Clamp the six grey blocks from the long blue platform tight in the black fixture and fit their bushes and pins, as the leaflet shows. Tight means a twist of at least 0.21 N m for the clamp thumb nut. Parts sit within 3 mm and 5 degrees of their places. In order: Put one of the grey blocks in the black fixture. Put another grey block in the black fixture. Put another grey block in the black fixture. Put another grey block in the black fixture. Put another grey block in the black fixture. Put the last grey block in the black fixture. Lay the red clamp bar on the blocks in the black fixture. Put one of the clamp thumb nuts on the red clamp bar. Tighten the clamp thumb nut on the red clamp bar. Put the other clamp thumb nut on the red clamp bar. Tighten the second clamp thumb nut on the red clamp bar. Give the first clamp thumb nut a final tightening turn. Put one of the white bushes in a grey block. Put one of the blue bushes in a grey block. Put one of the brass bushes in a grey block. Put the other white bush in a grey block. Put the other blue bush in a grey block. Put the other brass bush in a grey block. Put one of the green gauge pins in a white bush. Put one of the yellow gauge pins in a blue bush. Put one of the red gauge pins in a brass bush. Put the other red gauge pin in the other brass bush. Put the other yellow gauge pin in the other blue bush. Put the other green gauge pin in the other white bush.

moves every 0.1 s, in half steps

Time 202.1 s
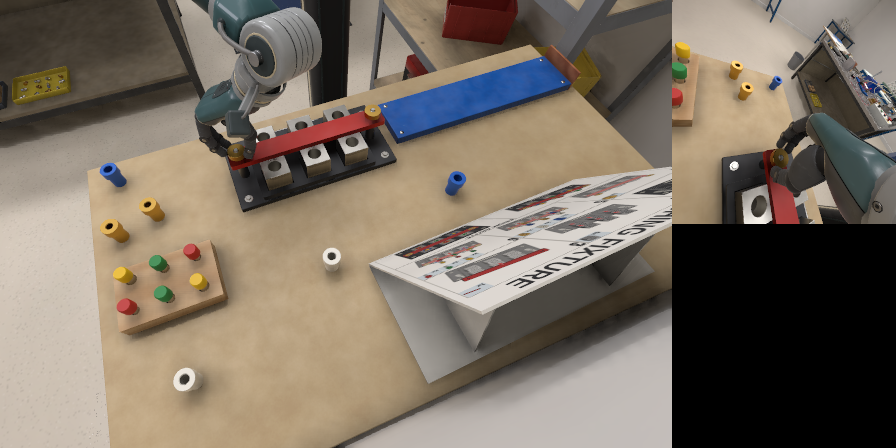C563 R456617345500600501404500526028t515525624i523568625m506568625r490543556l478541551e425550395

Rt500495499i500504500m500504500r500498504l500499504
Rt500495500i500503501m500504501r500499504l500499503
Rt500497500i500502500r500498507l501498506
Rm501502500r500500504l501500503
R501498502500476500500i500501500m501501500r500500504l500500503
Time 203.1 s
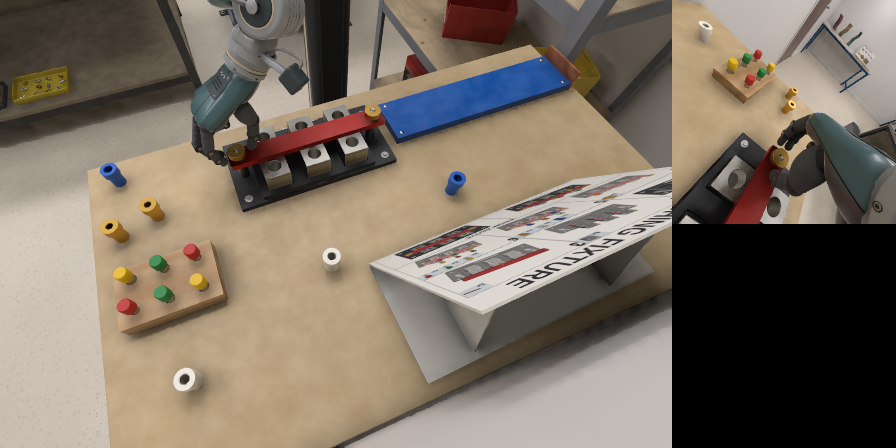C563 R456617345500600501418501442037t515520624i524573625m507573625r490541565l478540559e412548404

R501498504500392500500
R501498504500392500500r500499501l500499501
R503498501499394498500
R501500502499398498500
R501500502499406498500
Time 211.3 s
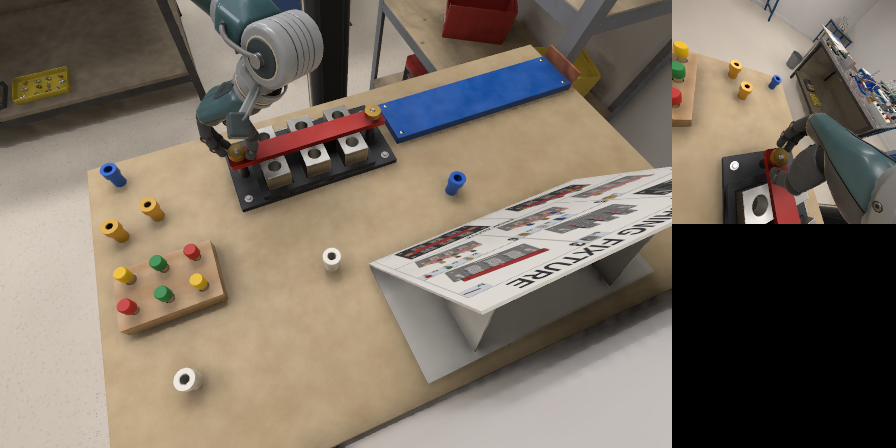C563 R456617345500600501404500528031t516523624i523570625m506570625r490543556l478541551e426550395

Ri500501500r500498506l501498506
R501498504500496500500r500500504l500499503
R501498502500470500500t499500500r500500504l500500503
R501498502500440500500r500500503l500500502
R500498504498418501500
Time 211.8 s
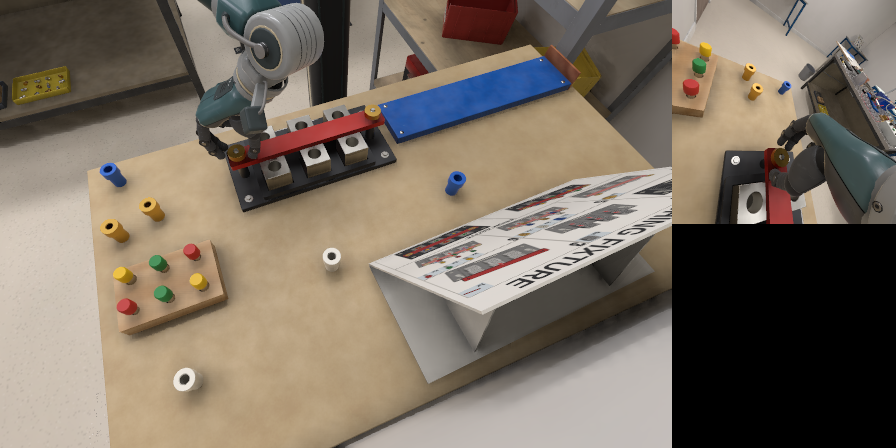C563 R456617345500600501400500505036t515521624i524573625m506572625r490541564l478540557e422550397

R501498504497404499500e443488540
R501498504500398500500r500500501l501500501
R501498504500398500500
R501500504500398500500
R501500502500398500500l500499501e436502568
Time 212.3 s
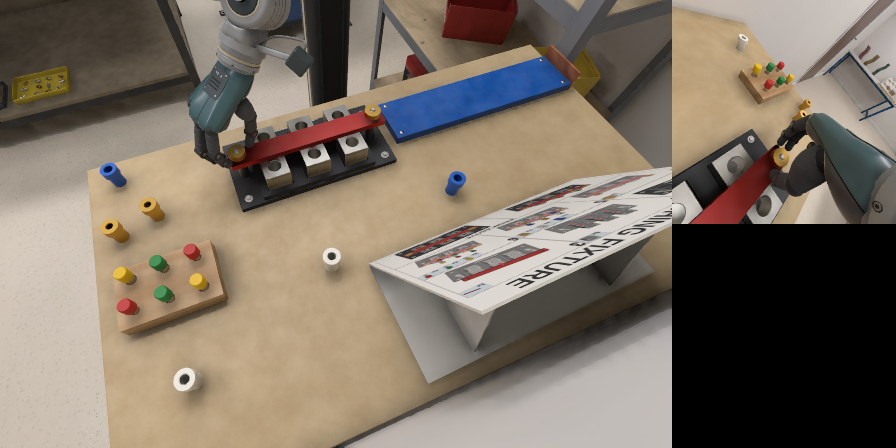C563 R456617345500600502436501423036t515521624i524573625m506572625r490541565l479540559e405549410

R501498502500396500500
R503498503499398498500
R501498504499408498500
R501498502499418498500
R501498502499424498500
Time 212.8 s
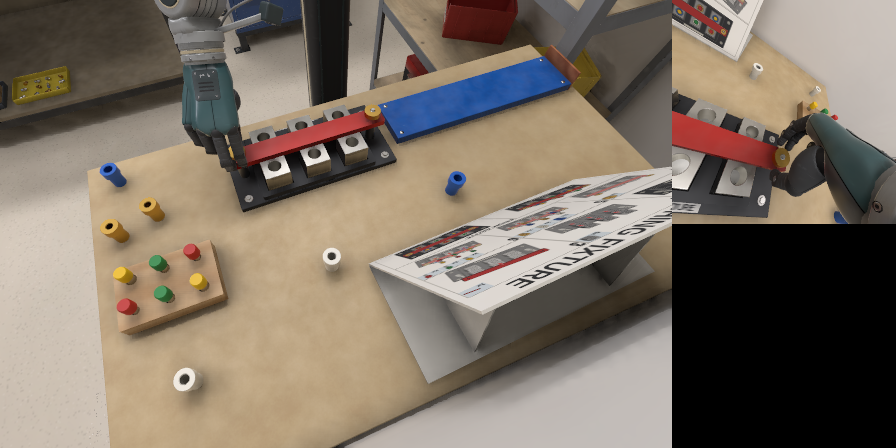C563 R456617345499600502520502402036t515521624i524573625m506572625r490541566l479539560e393550425

R499498503499428498500
R498498501499432498500
R500498500499434498500
R500498500500432500500
R501498502500430500500
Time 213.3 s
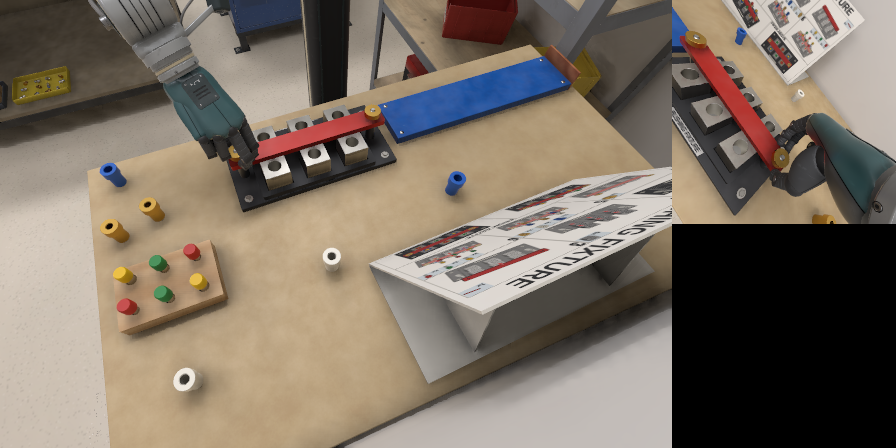C563 R456617345499600501575501434036t515521624i524573625m506572625r490541566l479539560e393550425

R503498501500428500500
R503496503502424499500
R503496503501434497500
R501498504499464498500
Re508490488
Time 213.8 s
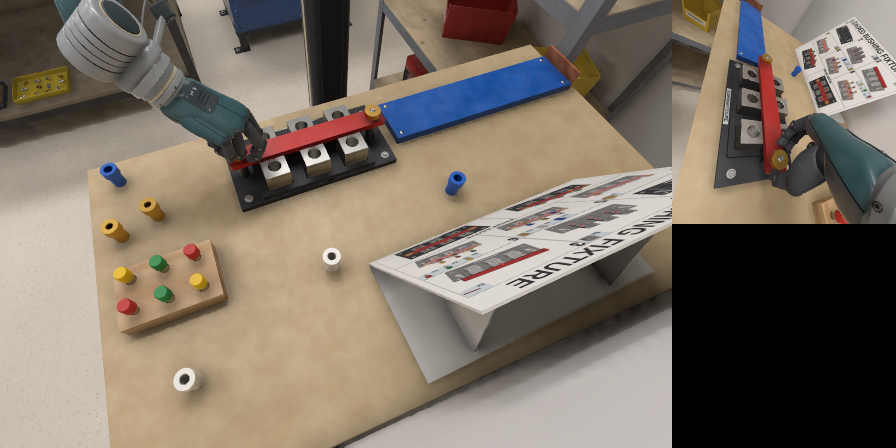C563 R457617345501600501599499485036t515521624i524573625m506572625r490541566l479539560e399551417

hold
hold
Re506492493
hold
hold
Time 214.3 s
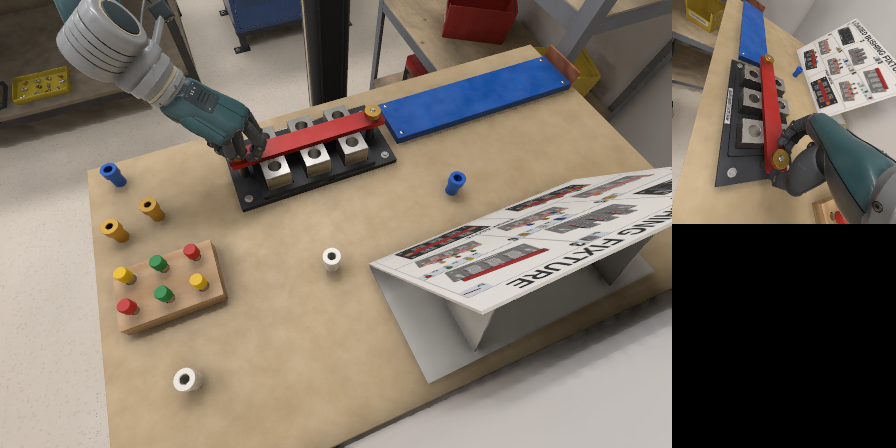C563 R456617345501600501599500485036t515521624i524573625m506572625r490541566l479539560e399550417

R501498502
R499498503500498500500
hold
R501498502
hold
Re500492496
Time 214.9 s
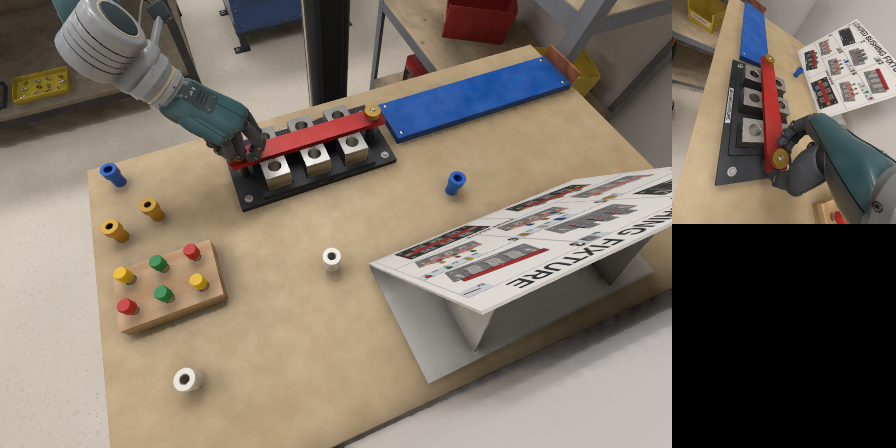C563 R456617345501600501599500486036t515521624i524573625m506572625r490541566l479539560e399551417

hold
hold
Rt500502500i500497500m500498500
Rt500507500i500491500m500492500
Rt500511500i500488500m500488500
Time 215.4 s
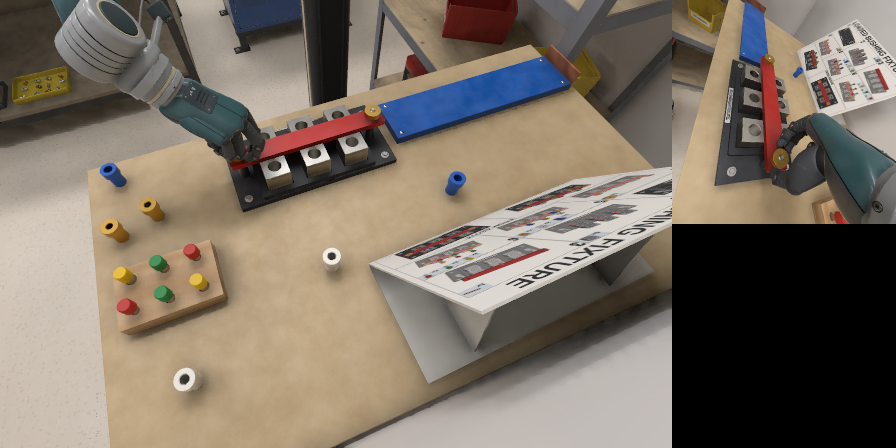C563 R456617345501600501599500486028t515525624i524567626m506568625r490541566l479539560e399549417

Rt500510500i500492500m500489500
Rt500499500i500499500m500499500
Rt502513496i499493497m500494496r500500499l500501499
Rt503528489i498486494m499488493r500500497l501500497
Rt504533487i497484494m499485493
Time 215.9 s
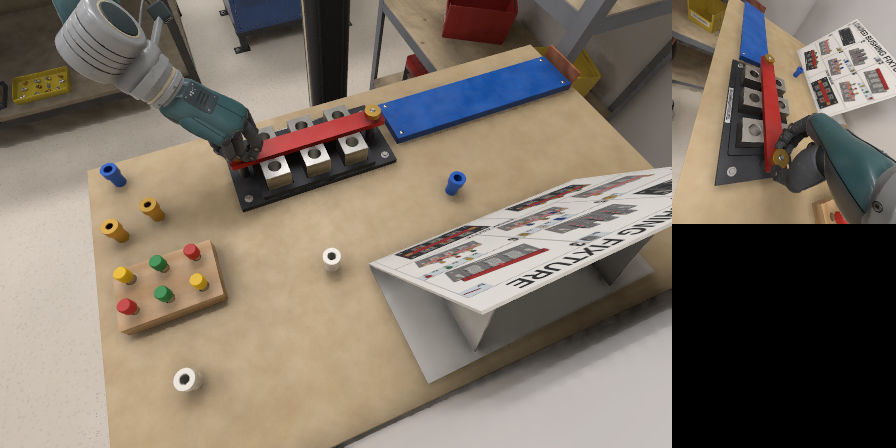C563 R456617345501600501599500486022t515527624i524564625m506565625r490541565l479539559e399549417

R501498504498504501500t503533487i497483494m499484493r500500497l501501497
R503498501498520501500i497482494r500500497l501500497
R503498501500536500500t504533486m500483493
R501498502500544500500r499500497l500500498
R501498502500546500500t505535485i497482493r499500497l500500498
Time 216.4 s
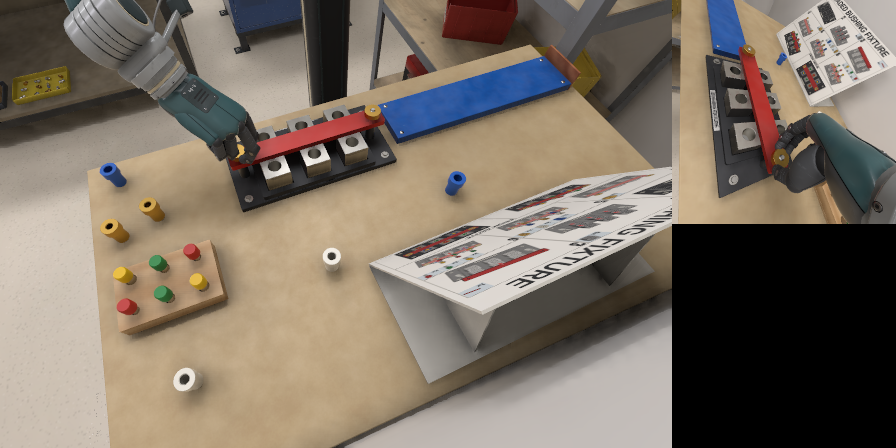C563 R456617345500600501592500460020t514529624i525563625m506564625r490540560l479539554e396549421

R501498502497548499500t506535485i496481493m500483492l500500498
R503498501497548499500t506535484m500482492r500501498l500501498
R503498501500546500500t506536484r500501498
R501498502500546500500
R501500502500546500500
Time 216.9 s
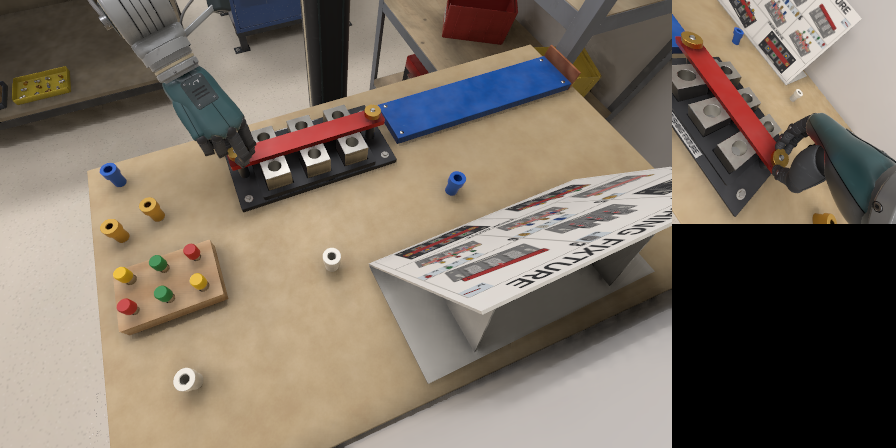C563 R456617345500600501566500425020t513528624i524563625m507564625r490541557l479540552e393550426

R501500502500546500500t507536484r500501499l500501499
R501498502500548500500
R501500502500548500500
R501500502500548500500
R501498502500548500500
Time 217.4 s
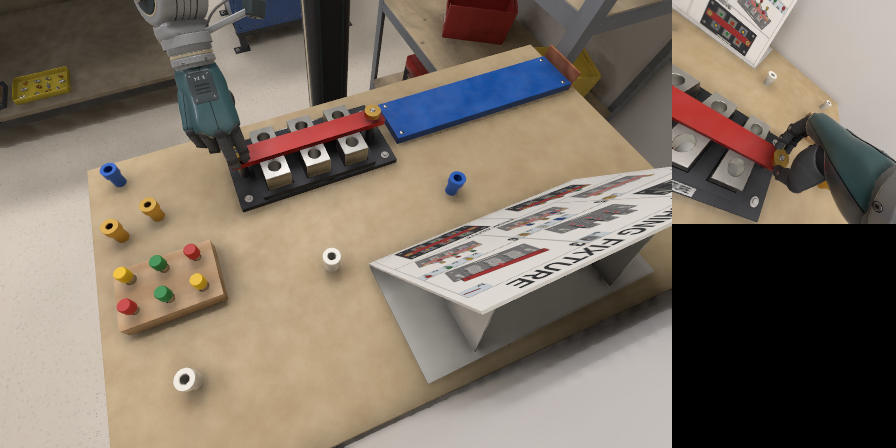C563 R456617345501600501528501404020t512528624i524563625m507565625r490542556l478541551e392550427

R501498502500548500500
R500500500500544500500t510536483m498481491r500501500
R500498500500534500500
R499498503500524500500
R498498501500518500500
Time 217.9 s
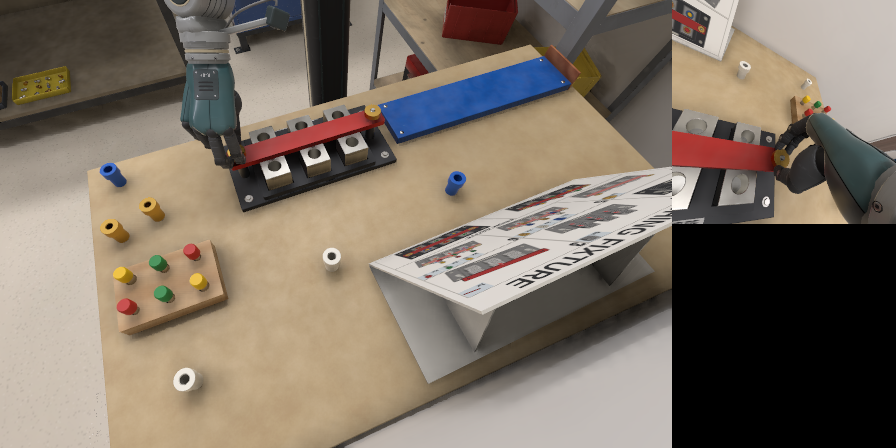C563 R456617345501600500498500400020t511529623i524562625m505564625r490543556l478541551e395550423

R498498501500516500500
R498498501501516502500t512537483
R499498503501516502500
R499498503500518500500
R501498502500498500500
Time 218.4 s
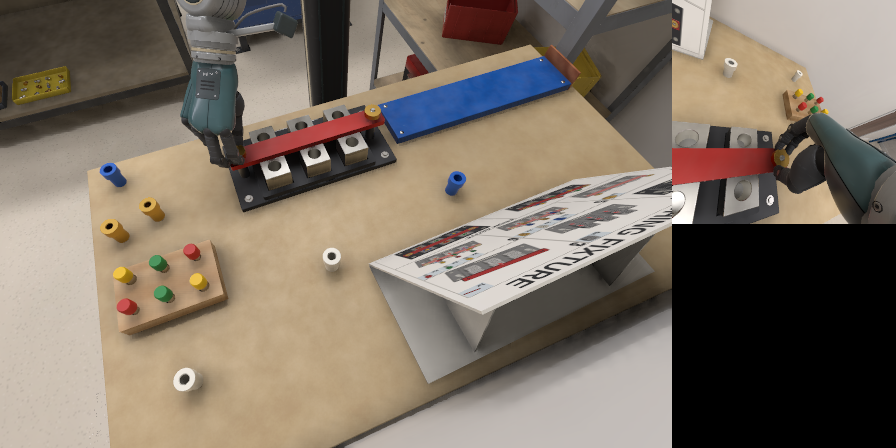C563 R456617345501600500485500401020t511528623i524562625m505564625r490543556l478541551e396550421

hold
hold
R501498502500500500500t512537483i497481492m500482492
hold
R501498502500502500500
R501498502500510500500
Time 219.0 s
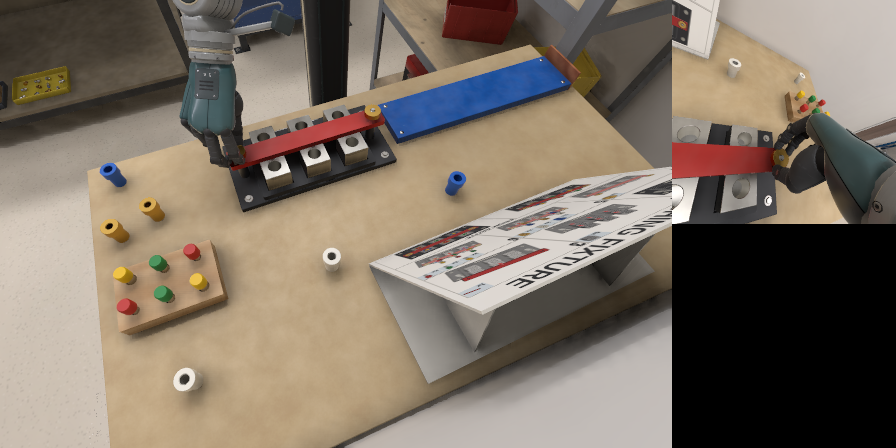C563 R456617345500600500488500401019t513528624i526562625m504563625r490543556l478541551e396550422

R501498502500520500500
R501498502500526500500
R501498502500528500500
R501498502500526500500t513537483i495481492m501483492
R501498502500522500500
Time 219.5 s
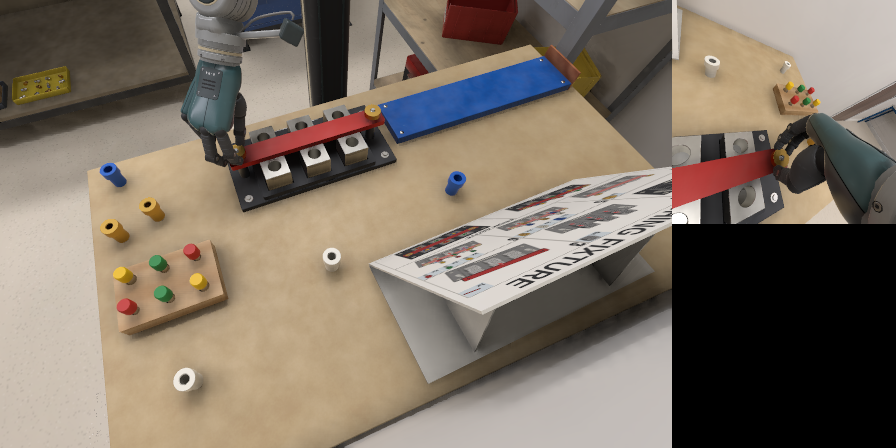C563 R456617345501600500467500406019t512528624i526561625m505564625r490543556l478541551e398550418

R501498502500514500500
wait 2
Rt511527490i496486495m500487494
Rt503508498i498496499m500496499
Rt500499500i500501500m500501500
Rt500499500i500501500
Rt501499500i500502500m500502500
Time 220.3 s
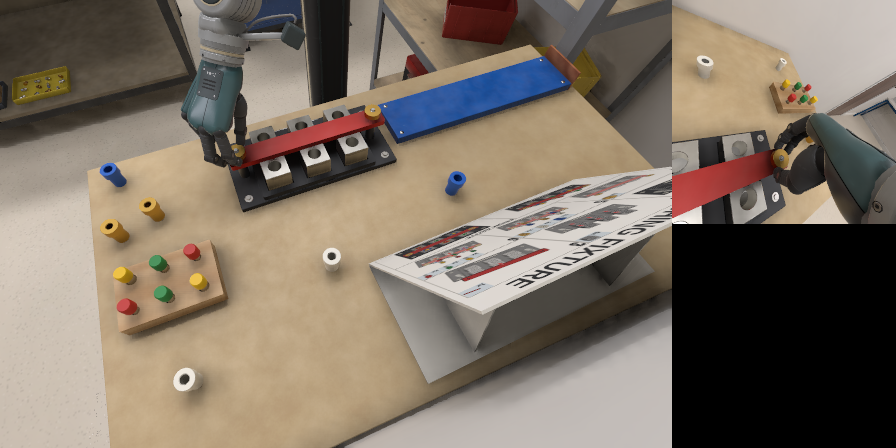C563 R456617345501600500464500407024t510526624i526563625m506566625r490543556l478541551e399550417

Rt501499500i500502500m500502500
Rt502495500i500507500m500506500r500499502l500499501
Rt504493500i500511500m500507500l500499503
Rt504495500i498508500r500498506
Rr500499504l501499505
R501494502t501501501i498500500
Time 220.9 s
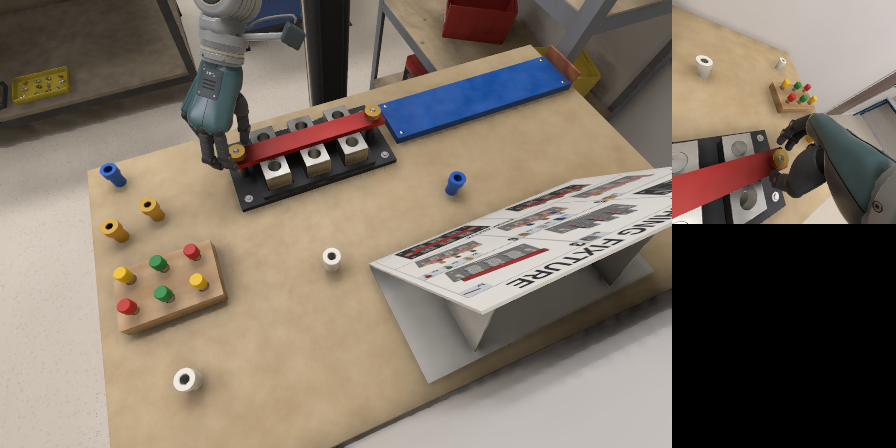C563 R456617345501600500463501407039t514519624i525574625m506573625r490541560l478540554e399550417

R501474504500496500500r500500502l500500503
R507456506500486500500r500500502l500500502
R524450512500464500500l500500502
R539454517501444502500r500500502
R544464519498436501500r500500502
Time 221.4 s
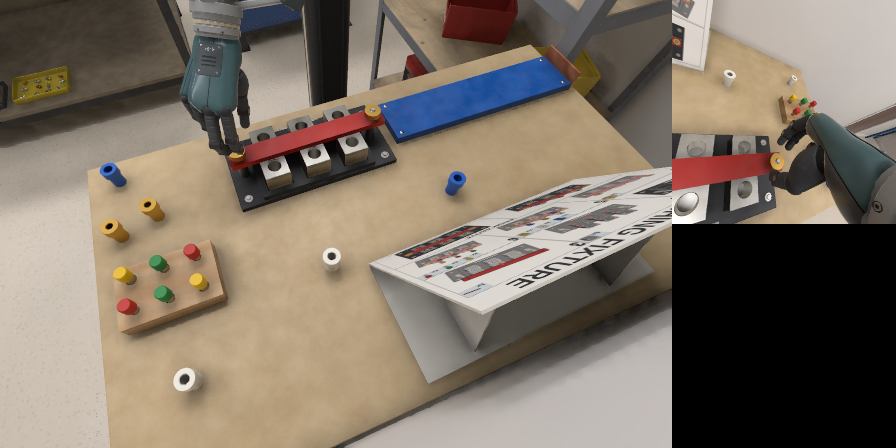C563 R459609346500600501481501402038t515520625i524573625m506574625r490541563l478540558e397549420

R547478520498434501500
R547488522500434500500r500500502l500499501
R547494520500434500500
R544496519500434500500
R542498520500434500500
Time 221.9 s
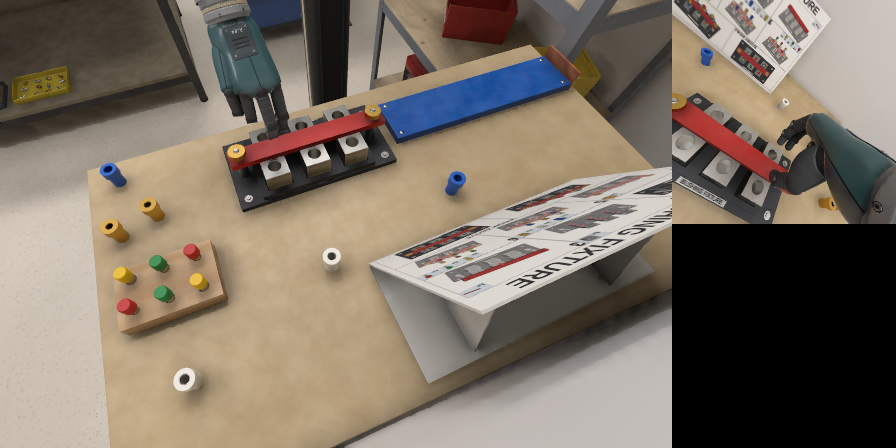C563 R473604351499600500548500412038t515520625i524573625m506574625r490541566l478539560e395549422

R541500518500434500500
R541500518500432500500
R540498519500432500500
R539498517500434500500
R540500519500434500500
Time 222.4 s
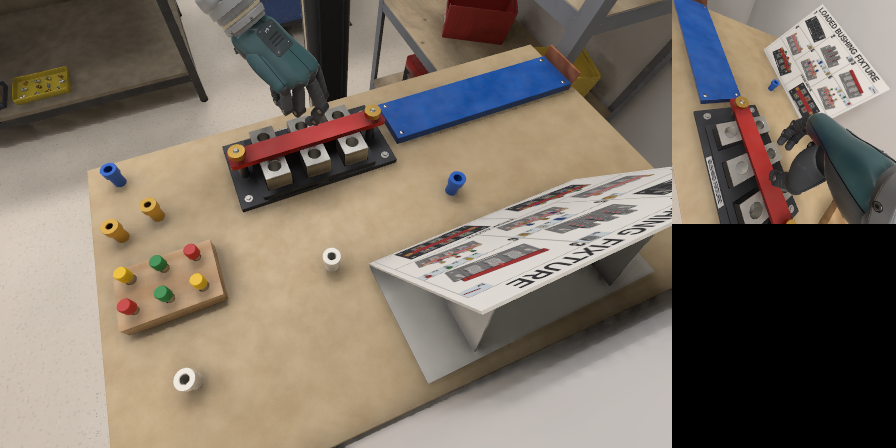C563 R482604355500600500587500451038t515520625i524573625m506574625r490541566l478539560e399549417

R540500519500432500500
R540498519500432500500
R541498518500434500500
R541500518500434500500
R541500518500434500500e554484451
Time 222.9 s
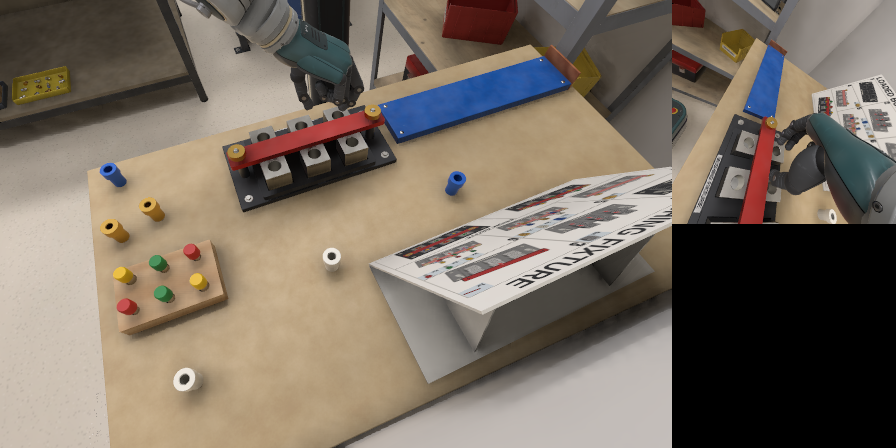C563 R494604360500600500598500518038t515520625i524573625m506574625r490541566l478539560e410552406

R542500520500434500500e561482452
R544498519500434500500e567494452
R545506521501432502500
R547508520501434502500
R550514523500434500500
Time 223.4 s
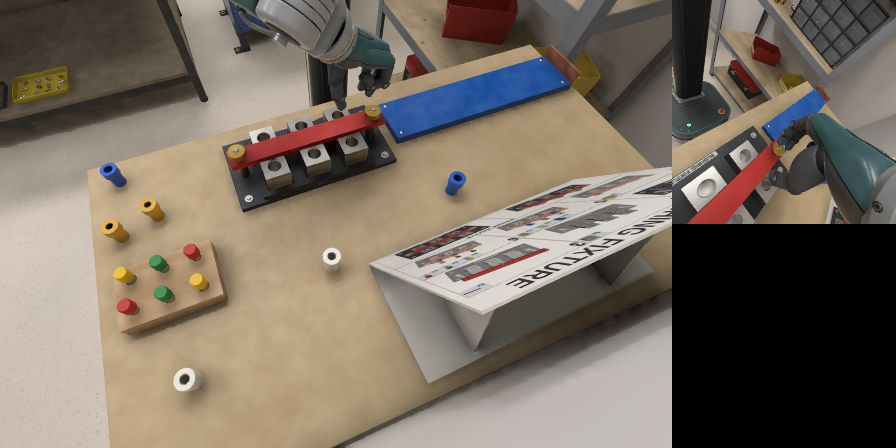C563 R506605365500600501569499572038t515520625i524573625m506574625r490541566l478539560e429550393

R549520521500436500500e580510469
R536528516500446500500e571508474
R521530511500460500500
R509518505498480501500
R501504504
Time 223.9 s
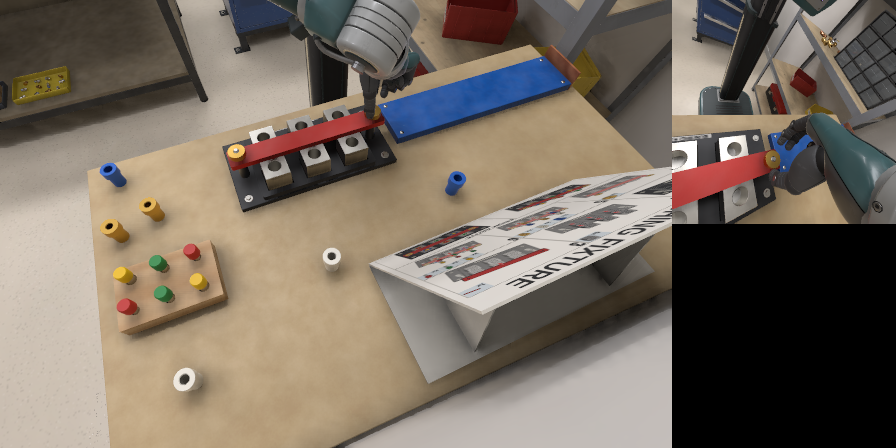C563 R514611368501600501533499595038t515520625i524573625m506574625r490541566l478539560e444553388

R500500504
hold
R501502504501500502500
R500512504
R498520505
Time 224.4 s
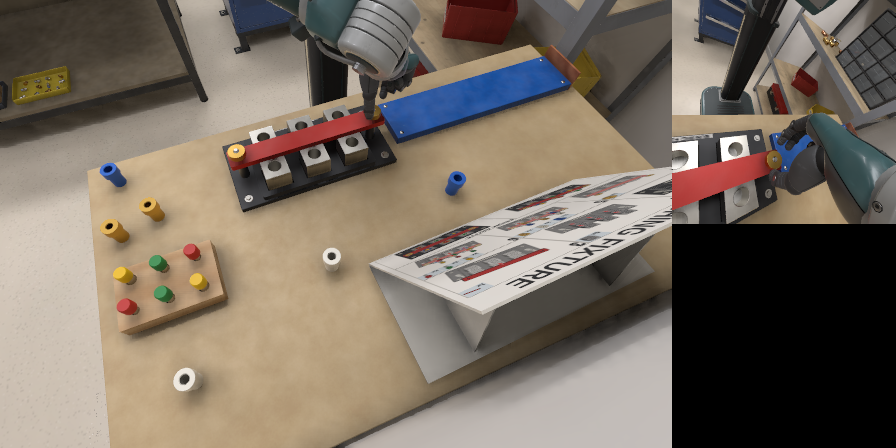C563 R514612368500600501533499595038t515520625i524573625m506574625r490541566l478539560e444553388

R499522503
R501520502
R501512502
hold
hold
R501498504t500505500i500497500m500496500
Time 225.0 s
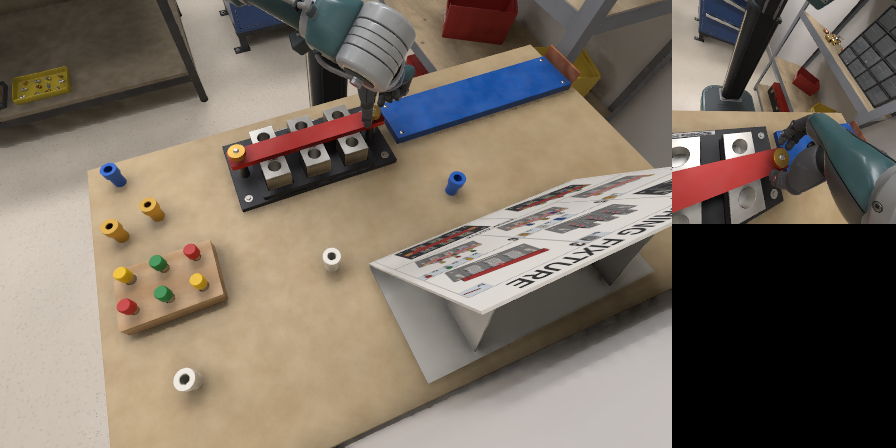C563 R513617368500600501533499595038t515520625i524573625m506574625r490541566l478539560e444555388

Rt500510500i500491500m500491500
Rt500513500i500488500m500488500
Rt500503500i500493500m500494500
Rt501512496i499497498m500496497r500500499l501501499
Rt503527489i498491496m500490494r500500497l501500497
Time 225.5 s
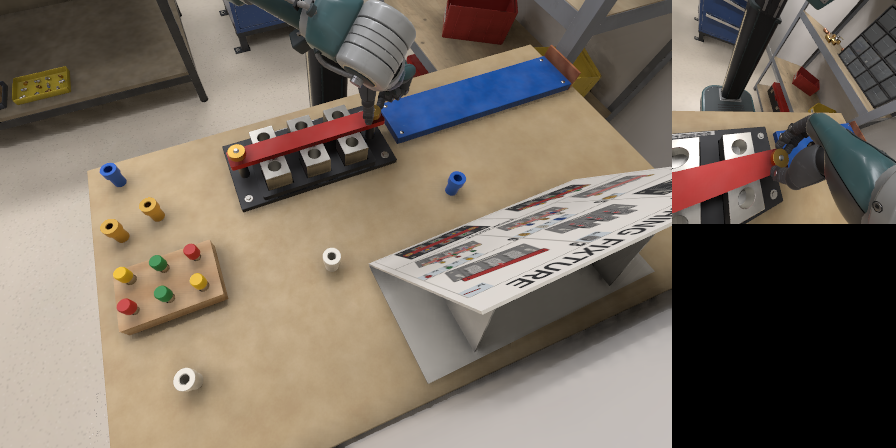C563 R514616368500600501533499594024t515526626i524565626m506566626r490541566l478539560e444555388

Rt505539481i498485493m500484491
Rt504536483r500500497l501500497
R502498506500506500500t504536483i498482494m499482492r500500497l501501497
R500496506500530500500
R500496506500558500500r500500497l500500498e450496515
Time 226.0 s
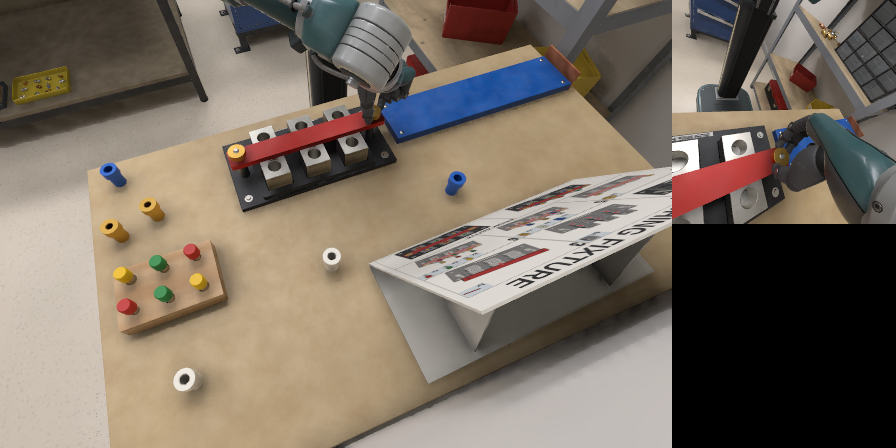C563 R513617368500600501542499591020t514530624i525565625m505566624r491541561l480540555e442556389

R502496506500578500500r499500497l500500498
R504498505500588500500
R504498505499584498500t508536483i496484494r500501497l500501498e433492531
R503496503499572498500
R503496503499560498500
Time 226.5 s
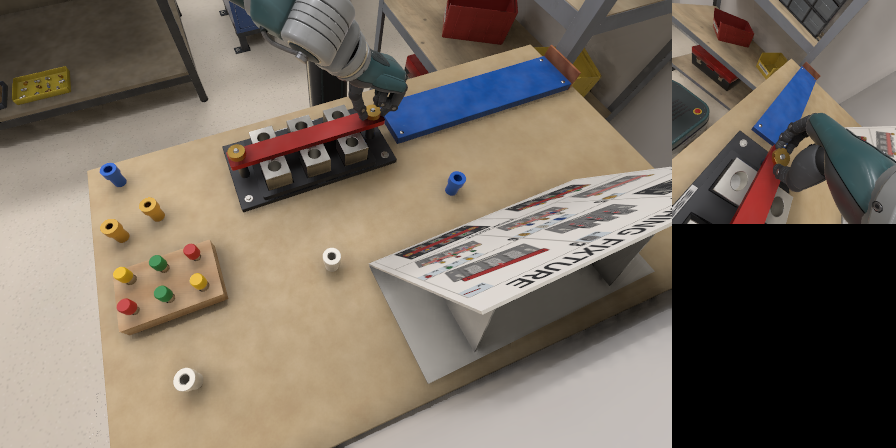C563 R513617368500600502589500546020t513530624i524564625m505566624r490541558l479540552e425553396

R503498503500552500500r499501498l500501499
R503498501500546500500
R503496501500546500500e477482513
R503498501498546501500
R503498501497546499500
